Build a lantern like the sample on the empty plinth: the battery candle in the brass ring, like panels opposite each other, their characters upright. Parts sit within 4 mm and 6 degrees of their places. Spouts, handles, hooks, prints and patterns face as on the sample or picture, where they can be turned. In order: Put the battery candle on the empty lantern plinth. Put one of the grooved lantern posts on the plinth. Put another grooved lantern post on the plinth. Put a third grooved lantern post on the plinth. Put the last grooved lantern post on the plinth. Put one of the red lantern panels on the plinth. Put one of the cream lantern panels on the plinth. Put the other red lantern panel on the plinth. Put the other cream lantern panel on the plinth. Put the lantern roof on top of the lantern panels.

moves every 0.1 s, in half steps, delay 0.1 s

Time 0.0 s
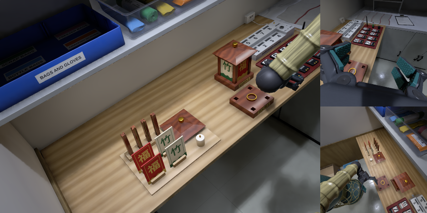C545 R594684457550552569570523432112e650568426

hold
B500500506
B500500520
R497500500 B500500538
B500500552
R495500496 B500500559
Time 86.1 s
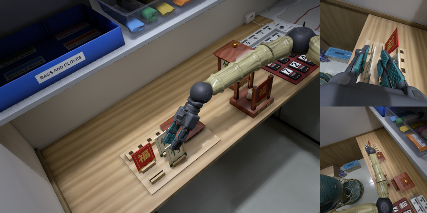C545 R476713406441564450439506579033e617669489

R500500500500500500467
hold
hold
hold
hold
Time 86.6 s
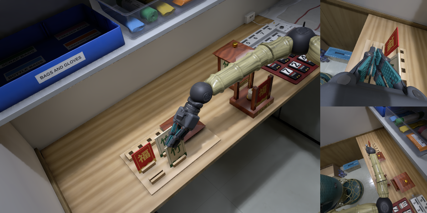C545 R476713406441564450439506579003e617669489

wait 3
R500484500
R501468502
R504446505500502500500
R512432510500506500500
R535434530500518500500
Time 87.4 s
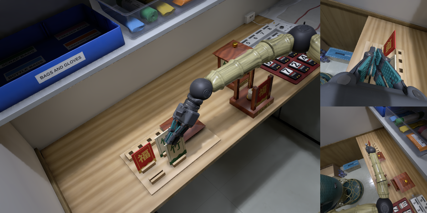C545 R476707406441564450439506579003e618666489

R557446548501530502500
R570456557503536501500
R571462559502538499500
R568464558501538497500
R570466557501538497500e583440506
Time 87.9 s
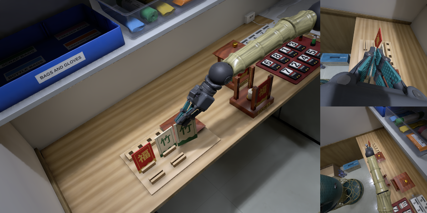C545 R490693418430564468462504592003e636644493

R571464559502538499500e580454505
R571466559502538499500e576466505
R569464560502538499500e573470504
R568466558501538497500e570474502
R571466559501538497500
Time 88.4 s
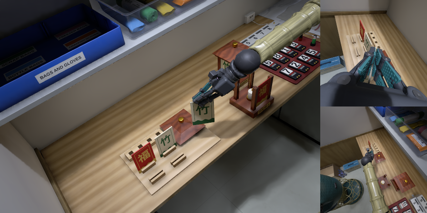C545 R509684434424564495496504600003e658632495

R571466559502538499500
R571466559502538499500
R571466559503540496500
R571466559503540496500e556476492
R571466559501538497500e554482492
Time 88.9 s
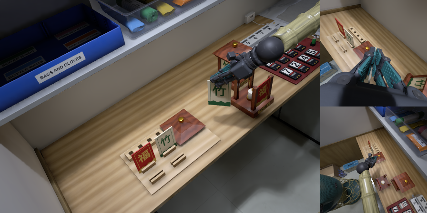C545 R529674450427564522531503595003e677625494

R573466558502538499500e553482490
R573466558502540499500e549480487
R573464558501540497500e547480486
R570468557501538497500e542482486
R568478558503538496500e537486489
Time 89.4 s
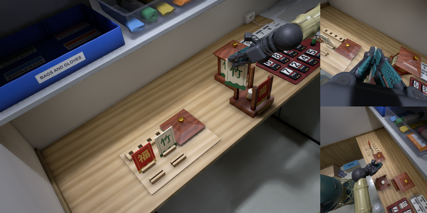C545 R548665466439564546561502579003e692620491

R563492552503534496500
R541514533501524497500
R515534513
R501538502
R497526499
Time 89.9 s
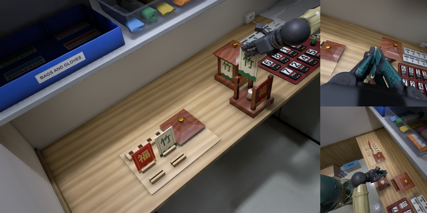C545 R561665477452564560578500562003e699620490

R499512498
hold
hold
hold
hold
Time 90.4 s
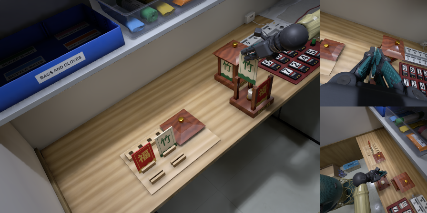C545 R561669477453564560578500562003e698621491

R500500500
R499504498500502500500
R497510499
R496512500500502500500
R497510499500502500500
R499510498
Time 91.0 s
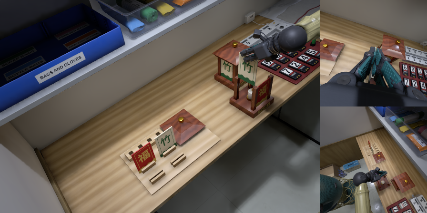C545 R560671477453564561579500561003e697621491

R499510498
R500510500
hold
hold
R499498498
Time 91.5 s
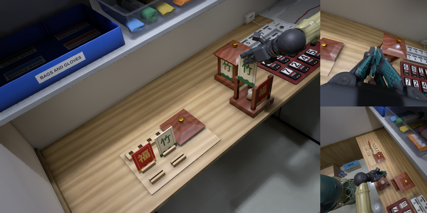C545 R560673477454564561580500561003e696622492

hold
hold
R499510498
R499526498
R500550500
R500568500e485532514
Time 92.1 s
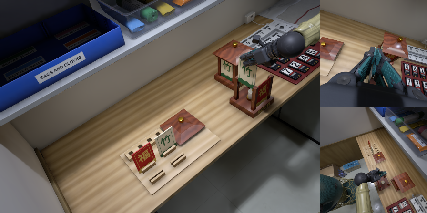C545 R560677477454564561580500561003e696623492

R500578500e485538519
R500580500e484538517
R499580498e481540516
R499574498
R502558499
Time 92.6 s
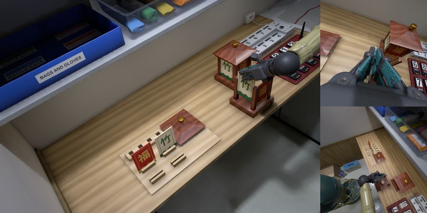C545 R560696477454564561580500561003e691632496

R502540499
R499526498
R499518498
R500510500
hold
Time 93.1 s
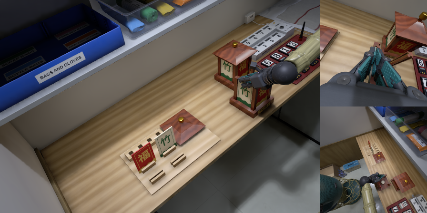C545 R560707477453564561579500561003e689638498

hold
hold
R500500500
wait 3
R500500500500500500514
hold
hold
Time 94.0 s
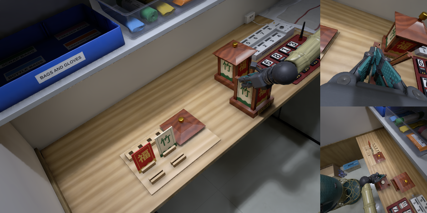C545 R560707477453564561579500561004e689638498

hold
hold
hold
R499486498500500500503
R496470495499498498510
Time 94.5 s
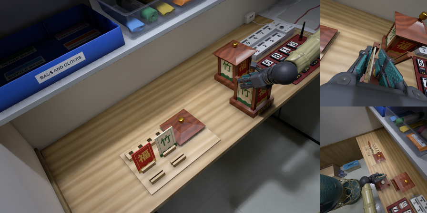C545 R561707477453564561579500561020e689638498

R478452486499492498500
R456444475500482500500
R432460460500472500500
R417486449500466500500
R409500446498462501500
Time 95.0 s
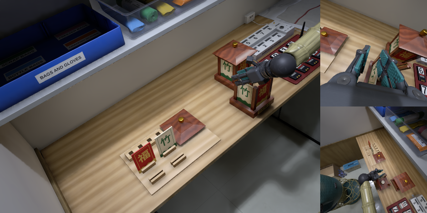C545 R554697473448565556574500568030e686631496

R407502445498462501500e444508505
R408502445498462501500
R408504443498460501500
R408502443499460503500
R408502445499460503500
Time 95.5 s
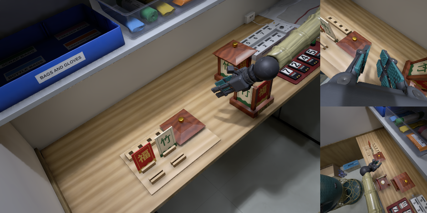C545 R528697457432566533544501590030e669631496

R411504445496462502500
R410504444496460502500
R408502445498460501500e429504488
R408502445498460501500
R410504444498462501500
